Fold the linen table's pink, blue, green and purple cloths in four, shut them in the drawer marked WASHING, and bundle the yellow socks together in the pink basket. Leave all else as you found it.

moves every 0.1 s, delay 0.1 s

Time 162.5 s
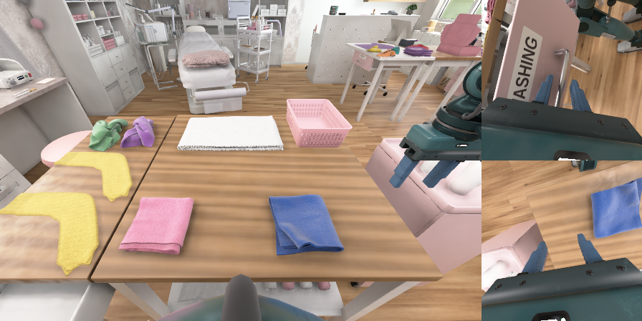C539 R590572321500600500400500500060e631542263 L371648212549554568500579438034e400568178 E500540

L482478482499505504500
L480472490498509507500
L480469496497511510500
L481467500497512511500
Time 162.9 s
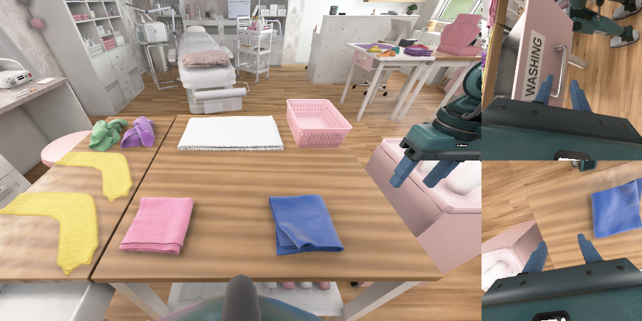C539 R590572321500600500400500500060e631542263 L364639206551559562488577437034e396559178 E500540

L482466500497513511500
L485468500496513511500
L488470500496512511500
L493473501497512510500e499465498
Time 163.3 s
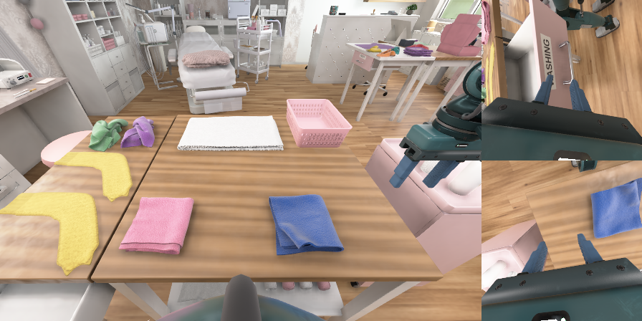C539 R590572321500600500400500500060e631542263 L356625205550571549464569437034e394546176 E500540

L497477503497512510500
L500480507497512510500
L501481510497512511500
L501483513497513511500
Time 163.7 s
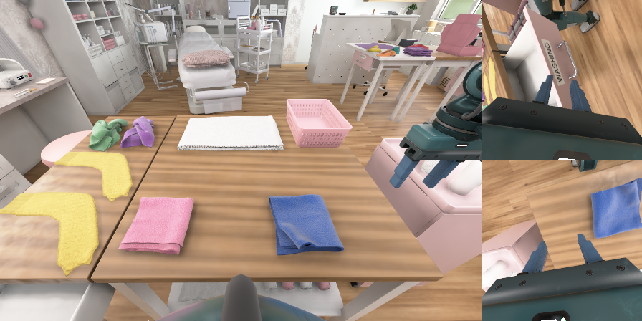C539 R590572321500600500400500500060e631542263 L355615207546581537443559443034e395533175 E500540

L501484516497513510500
L501485519497512510500
L501486521497512511500
L501487523497512511500
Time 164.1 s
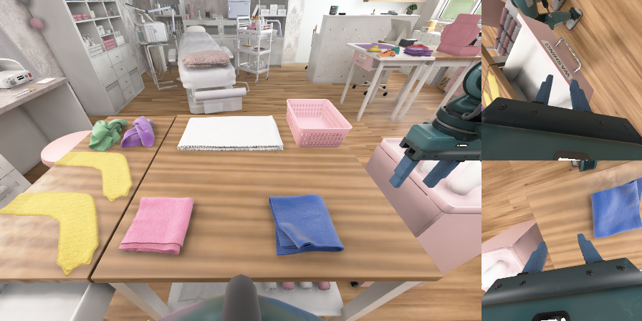C539 R590572321500600500400500500060e631542263 L355608214539589524425546453034e396524175 E500540

L500487524497512510500
L501487524497512510500
L502487524497512511500
L505487526497512511500
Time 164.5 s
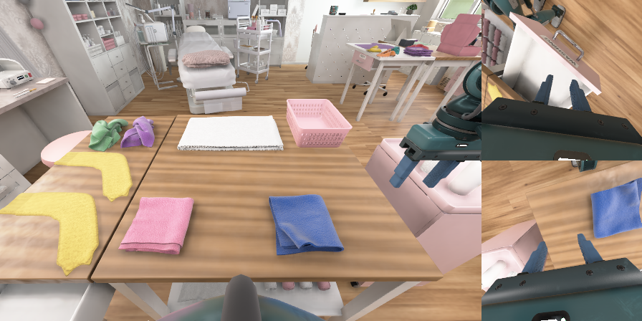C539 R590572321500600500400500500060e631542263 L355602224527595514411530466034e396517178 E500540

L507487528497512510500
L510488531497513510500
L512489534497513510500
L514490536497512511500e492492512
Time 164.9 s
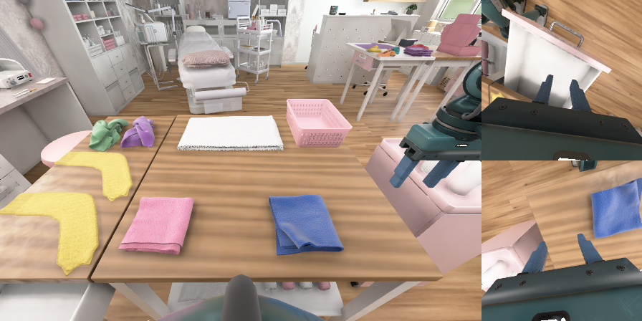C539 R590572321500600500400500500060e631542263 L358597237514599505403514483034e394511182 E500540

L514490535497511510500e490495513
L512492528498509508500
L508495519498507505500
L504498509
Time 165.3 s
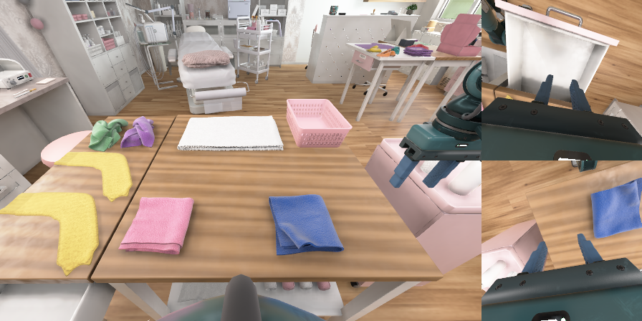C539 R590572321500600500400500500060e631542263 L363593250500600500400500497034e390509187 E500540

L501500503500501501500
hold
hold
L502500510500500499518
